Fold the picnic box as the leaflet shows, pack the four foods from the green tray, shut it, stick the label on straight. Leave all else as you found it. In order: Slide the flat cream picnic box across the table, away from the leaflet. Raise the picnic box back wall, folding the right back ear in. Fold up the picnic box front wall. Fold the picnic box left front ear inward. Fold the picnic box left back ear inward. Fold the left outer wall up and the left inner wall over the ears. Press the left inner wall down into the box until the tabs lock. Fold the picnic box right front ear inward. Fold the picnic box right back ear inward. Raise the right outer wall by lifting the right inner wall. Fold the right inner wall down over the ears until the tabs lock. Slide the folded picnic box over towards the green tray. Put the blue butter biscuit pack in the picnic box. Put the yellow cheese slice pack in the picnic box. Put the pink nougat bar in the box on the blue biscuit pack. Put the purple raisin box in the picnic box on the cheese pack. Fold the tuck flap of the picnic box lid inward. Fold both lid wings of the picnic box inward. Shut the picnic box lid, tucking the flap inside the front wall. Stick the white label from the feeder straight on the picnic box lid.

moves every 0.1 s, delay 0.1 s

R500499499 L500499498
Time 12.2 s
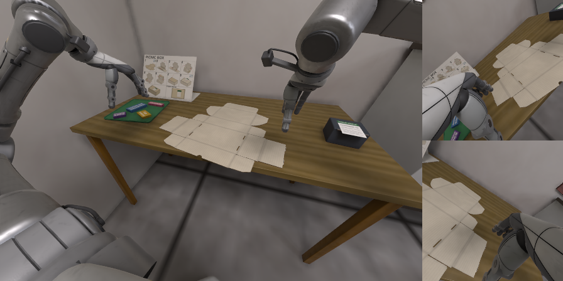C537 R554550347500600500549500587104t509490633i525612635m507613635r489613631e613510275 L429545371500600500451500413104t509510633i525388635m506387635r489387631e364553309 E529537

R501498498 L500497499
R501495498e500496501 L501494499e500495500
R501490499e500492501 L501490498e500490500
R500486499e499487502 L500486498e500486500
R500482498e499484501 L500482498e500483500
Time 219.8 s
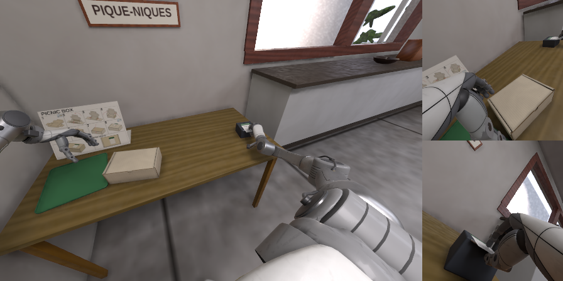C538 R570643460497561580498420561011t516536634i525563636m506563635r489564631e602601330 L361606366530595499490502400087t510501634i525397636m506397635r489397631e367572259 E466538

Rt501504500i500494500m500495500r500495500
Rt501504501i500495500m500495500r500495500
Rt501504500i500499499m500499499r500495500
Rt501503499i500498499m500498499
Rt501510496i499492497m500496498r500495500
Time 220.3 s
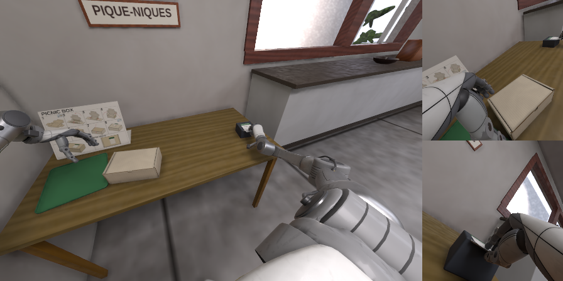C538 R570643460497560580498420560004t517539635i525558636m506559636r489556632e602601330 L361605366530595499490502400087t510501634i525397636m506397635r489397631e367572259 E466538

Rt502517494i498488496m500494498r500497499
Rt503524491i497486495m500493497r500496498
R500500499500500500500t502523491r500496498
Rt502520492m499493497
Rt502519493
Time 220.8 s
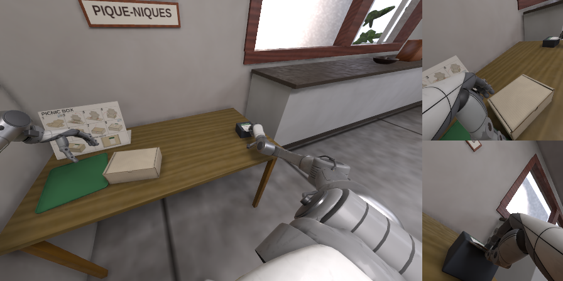C538 R570642461497560580498420560000t517542634i526556636m507557635r488556632e602601331 L361605367530595499490502400087t510501634i525397636m506397635r489397631e367572259 E466538

Rt501519493
R500500498t501519493r501495498
R500497498t501519493
R500490497t501519493
R500482495t501519493
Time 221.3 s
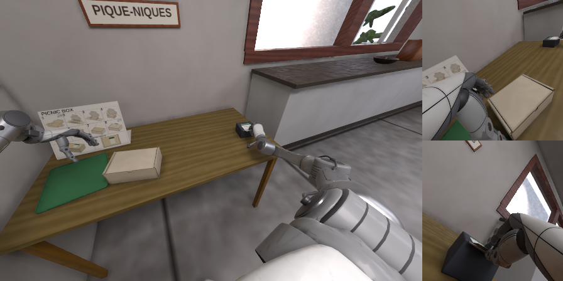C538 R570641460497560580498420560000t517542634i526555636m506556635r489555632e602601330 L361606366530595499490502400087t510501634i525397636m506397635r489397631e367572259 E466538

R501476493500500499500t501518493
R501472493501499498500t501517493
R500469494501499497500t501517493m500494497
R500468495501499495500t500517493e510484500
R500467496501498494500t500517493e511479501
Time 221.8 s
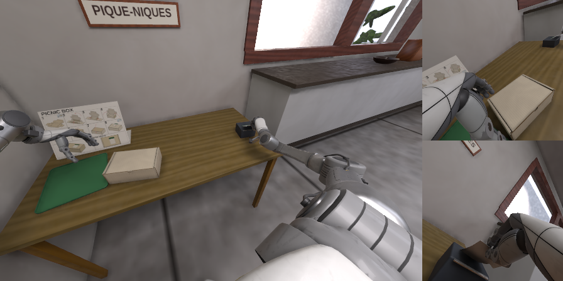C538 R570629458498560580495420560000t518544634i526555636m506556635r489551630e608596327 L361605366530595499490502400087t510501634i525397636m506397635r489397631e367572259 E466538

R500468495501498494500t500517493e510479501
R500475495501498496500t500517493
R500483497501499498500t500517493
R500492498t500517493
Rt500516493
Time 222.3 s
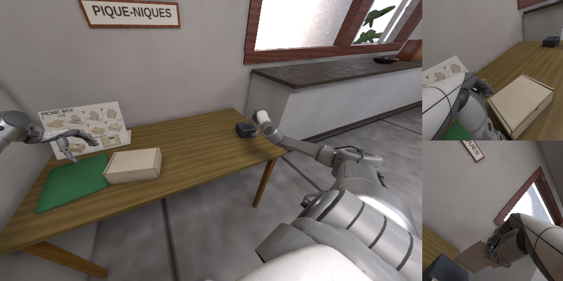C538 R571616457501559581486420558000t518544634i526555636m506556635r489551630e614587327 L361606366530595499490502400087t510501634i525397636m506397635r489397631e367572259 E466538

Rt500516493
Rt500517493
Rt500517494
Rt500517494
Rt500517493
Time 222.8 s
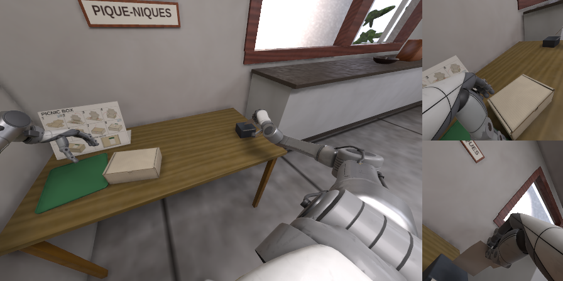C538 R571616456501559581486420558000t517544634i526554636m506556635r489550630e614586326 L361606366530595499490502400087t510501634i525397636m506397635r489397631e367572259 E466538

R500498498t499517493
Rt499517493
Rt499516493
Rt499516493
Rt499517493
R496498497t499517494
R489498494t499517494
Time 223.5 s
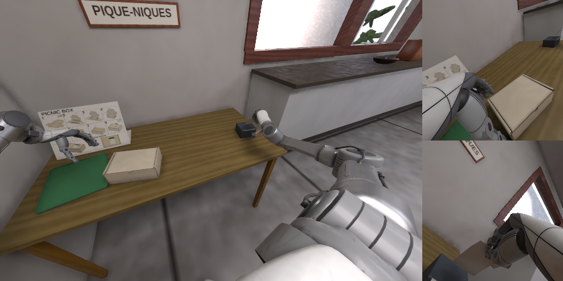C538 R571616456501559581486420558000t517544633i525554635m506556635r489550630e614586326 L361606366530595499490502400087t510501634i525397636m506397635r489397631e367572259 E466538

R476498489t499517494
R462498484t499517493e492505507
R454498481500501500500t499517493e489507509
R450498479t499516493e485513509
R448499478500501500500t499516493e482517509
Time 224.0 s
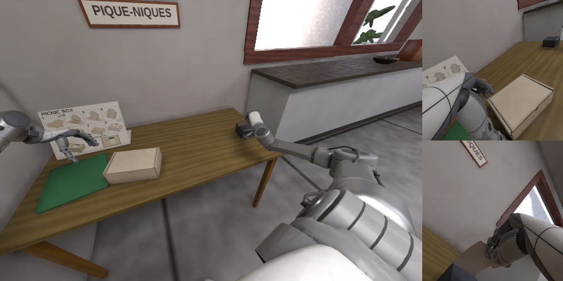C538 R556615451502559581487420558000t517544634i526554636m506556635r489550630e612588328 L361606366530595499490502400087t510501634i525397636m506397635r489397631e367572259 E466538

R448499478t499516493e479519511
R448499478t498516494e476521511
R448498478500501501500t498516494e472522511
R448498478t498516494e469522512
R448499478t498517494e466523511
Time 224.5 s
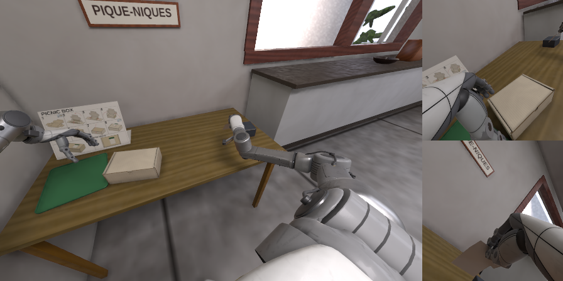C538 R530615440503559581488420559000t517543633i525554635m506556635r489550630e601598333 L361606366530595499490502400087t510501634i525397636m506397635r489397631e367572259 E466538

R449499479t498517494e463523511
R449498479500500500500t498517493e460522510
R448499478500501500500t498516493e457521510
R448498478t498516493e454519509
R449498478500500501500t498516494e453518507
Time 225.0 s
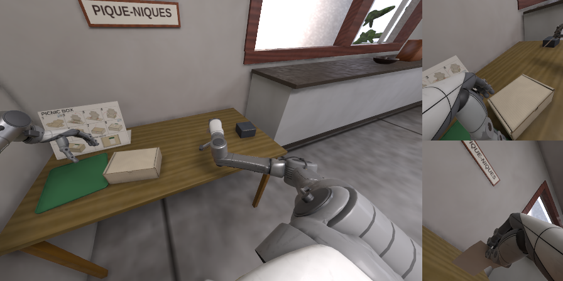C538 R499615428504559581489420559000t517544634i525554635m506556635r489550630e582610338 L361606366530595499490502400087t510501634i525397636m506397635r489397631e367572259 E466538

R449498478500500501500t498516494e452516505
R449499478500501500500t498516494e450513504
R449499479t498516494e448511502
R449499479500501501500t498516494e448509500
R449499478t497516494e448506499
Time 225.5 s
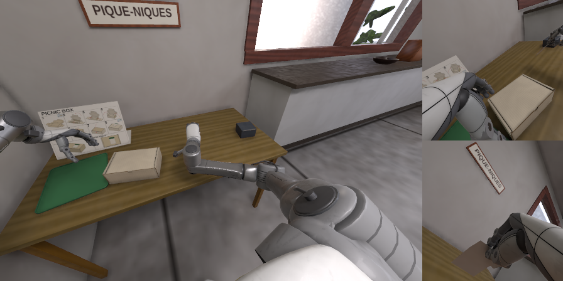C538 R471615417505559581491420559000t517543634i525554635m506556635r489550630e556618340 L361606366530595499490502400087t510501634i525397636m506397635r489397631e367572259 E466538

R449499478t497516494e448504497
R449499479500500500500t497516494e448502495
R450499479500501500500t497516494e447499493
R450499479t497516494e448496491
R450499478t497516494e448494488
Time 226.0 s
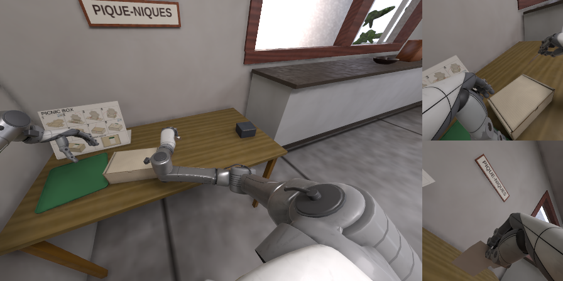C538 R443615406506559581492420559000t517543634i525554635m506556635r489550630e529620338 L361606366530595499490502400087t510501634i525397636m506397635r489397631e368572259 E466538

R450499478499500501500t497516494e448492486
R450499479t497516494e448489484
R450498479500501501500t497516494e448486482
R452498479t497516494e449483480
R453499480t497516494
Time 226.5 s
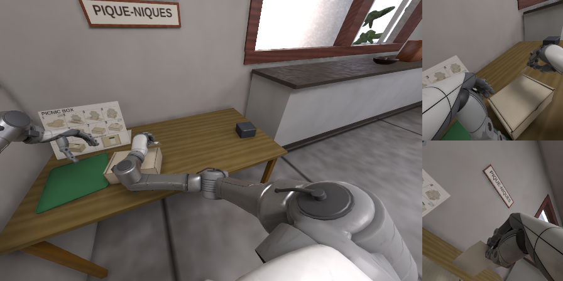C538 R415615394507559580494420560000t517543634i525554635m506556635r489550630e501615330 L361606366531595499490502400087t510501634i525397636m506397635r489397631e368573259 E466538

R461499483t497516494
R474498488t496516494
R487498494t496516494e483488494
R497499498t496516494e492492500
R501499500500500501500t496516494
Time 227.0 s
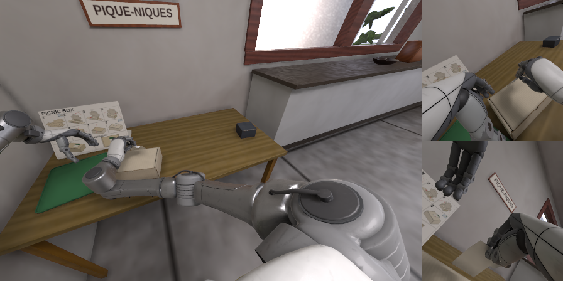C538 R396615387507559580494420559000t517543634i525554635m506556635r489550630e483607321 L362606366531595499490502400087t510501634i525397636m506397635r489397631e368573259 E466538

Rt496516494
R502499499t496516494
Rt496516494
Rt496516494
R502502500t496516494
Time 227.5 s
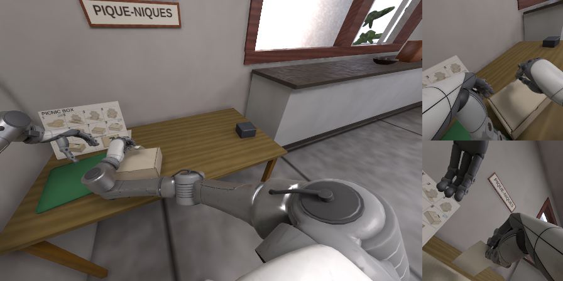C538 R396615387507559580495420559000t517543634i525554635m506556635r489550630e482607321 L362606366531595499490502400087t510501634i525397636m506397635r489397631e368573259 E466538

R502507499t496516494e497498500
R502512498t496516494e498497501
R502515496499500500500t496516494e498498500
R503516492t496516494e499500499
R504515489498500500500t495516494e499502497
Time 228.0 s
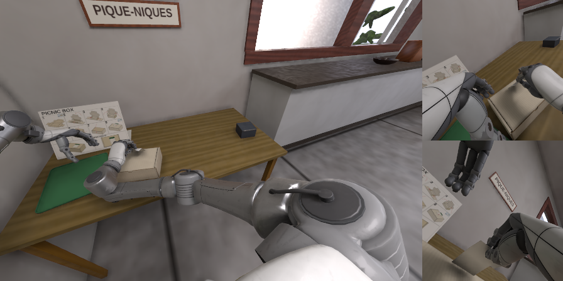C538 R396621386507559580495420560000t517543634i525554635m506556635r489550630e482607322 L362606366531595499490502400087t510501634i525397636m506397635r489397631e368573259 E466538

R504514488497500499500t495516494e500502497
R504514489495500499500t495516494e499501498
R503513491494500499500t495516494e499501498
R502513494493500499500t495516494e498501496
R502512496492500499500t495516494e497500497
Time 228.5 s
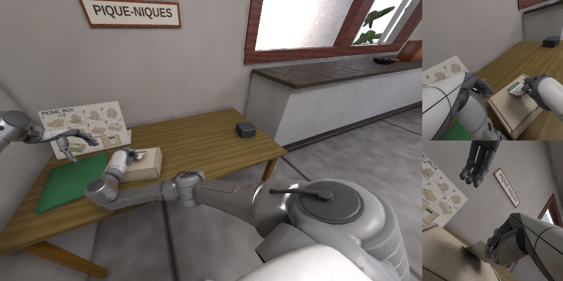C538 R397629380507565576493424565000t517543634i525554635m506556635r489550630e484608322 L361606366531595499490502400087t510501634i525397636m506397635r489397631e368572259 E466538

R502510498492500499500t495516494e498498499
R502507499493500499500t495516494e497496501
R502505500495500499500t495516494e497496502
R502503501497500500500t495516493m500494497e497497501
Rt495516493
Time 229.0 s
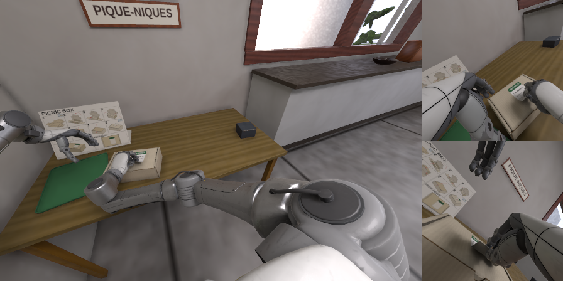C538 R397635379509573567492433574000t517543634i525554635m506556635r489552630e483608322 L361606366531595499490502400087t510501634i525397636m506397635r489397631e368573259 E466538

R502500500t495516494
Rt495516494m499496498
Rt494516494
Rt494516494r500498499
Rt496512495i497492496m500497498
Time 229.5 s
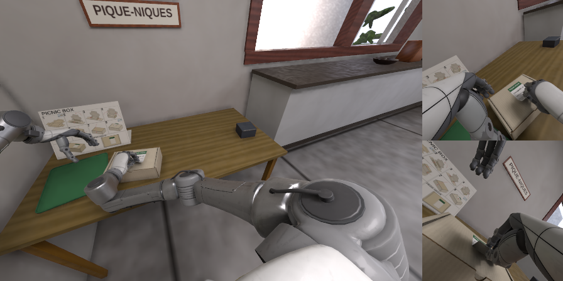C538 R397636379509574567492434575000t517543634i525554635m506556635r489552630e483607322 L362606366531595499490502400087t510501634i525397636m506397635r489397631e368573259 E466538

Rt498504499i499497499m500499500r500499500
Rt500499500i501500500m500501500r500501500
Ri501500500
Rt500499500i500501500m500501500r500501500
Rt500499500m500502500r500501500
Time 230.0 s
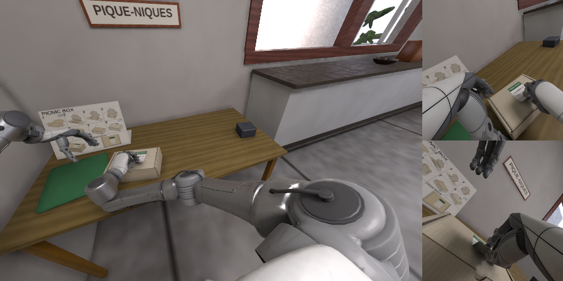C538 R397636379509574566492434575000t517542634i526555636m506556635r489553630e484607322 L361606366531595499490502400087t510501634i525397636m506397635r489397631e368573259 E466538

Rt500497500i500503500m500503500r500503500
Rt499492500i500509500m500508500r500509500
Rt498490500i500511500m500508501r500509500
Rt499491500i499507500r500510501
Rt499494500
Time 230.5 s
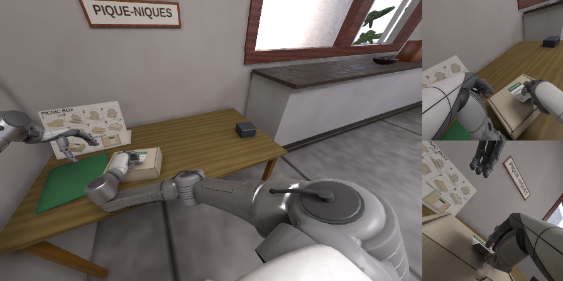C538 R397636379509574566492434575014t516534634i526564636m506564635r489561630e484607322 L362606366531595499490502400087t510501634i525397636m506397635r489397631e368572259 E466538

Rt499496500
hold
Rt500499501
Rt500501501i500502500m500502500r499502500
R502498500498500500500t500502501
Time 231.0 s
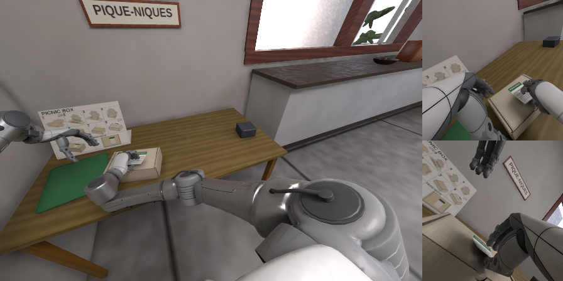C538 R397636379509574567492434575021t515529634i525566636m506566635r489567631e484607322 L362606366531595499490502400087t510501634i525397636m506397635r489397631e368573259 E466538

R502498501496499500500t500502500
R502498502494499500500t500502500
R502498502493499501500t500502500
R502497502493499501500t500502500
R502497502493499500500t500499500i500502500m500502500r500502500
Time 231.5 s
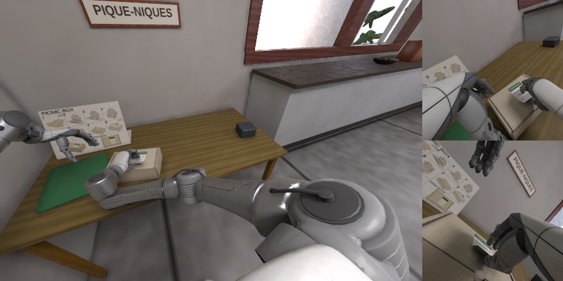C538 R397636380508579561491439579021t515532634i525568636m506568635r488569631e485607324 L362606366531595499490502400087t510501634i525397636m506397635r489397631e368573259 E466538

R502497502493499500500t499495500i500505500m500505500r500505500
R501497503492499501500t499491500i500507500m500507500r500507500
R501497504492499501500t499492500
R501496503493499501500t499494499
R501497503493499501500
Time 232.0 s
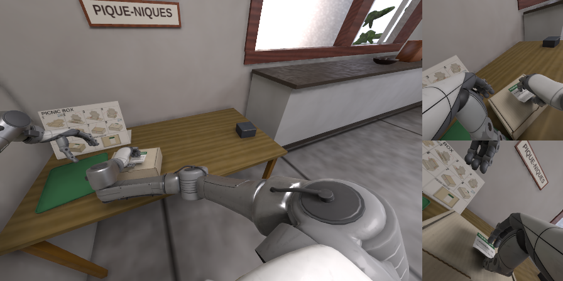C538 R397635381506587548490452587034t514525635i525575636m506575635r488576631e486606326 L362606366531595499490502400087t510501634i525397636m506397635r489397631e368573259 E466538

R501497504493499500500i500501500m500501500
R501497504493499500500t499495500i500504500m500504500r500504500
R500498504493499501500t499492500i500507500m500508500r500508500
R500498504493499501500t499492500i500506500
R501497504493499500500
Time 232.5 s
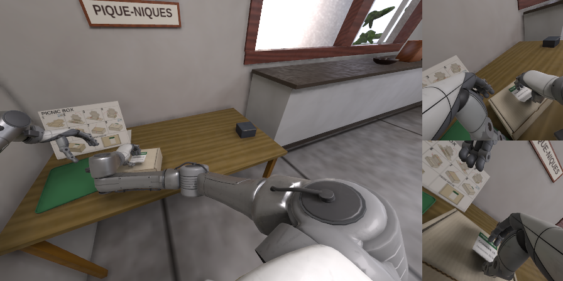C538 R397635383504593536489465593046t513518634i525580636m506580636r488580631e486604328 L361606366531595499490502400087t510501634i525397636m506397635r489397631e368573259 E466538

R501498505493499500500
R501499505493499501500t500497500i500502500m500502500r501502500
R501499504493499501500t499496500i500506500m500505500r501505500
R501500504493499500500t499494500i500508500m500507500r500507500
R501500505492499500500t499494500
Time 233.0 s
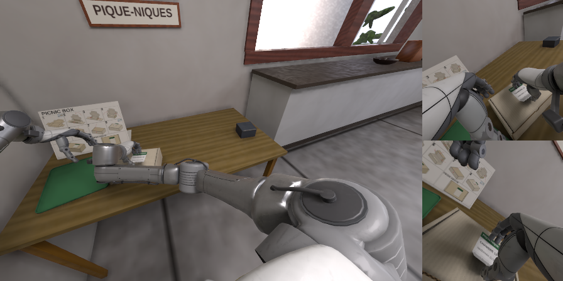C538 R396635385503597524487476596056t512512634i525584636m506585636r489585631e485601329 L361606366531595499490502400087t510501634i525397636m506397635r489397631e368573259 E466538

R501500505493499501500
R501500504493499501500t500499500
R501500504493499501500t500499500i500503500m500503500r500503500
R501500504493499501500t500497500i500506500m500506500r500506500
R501501504493499500500i500505500
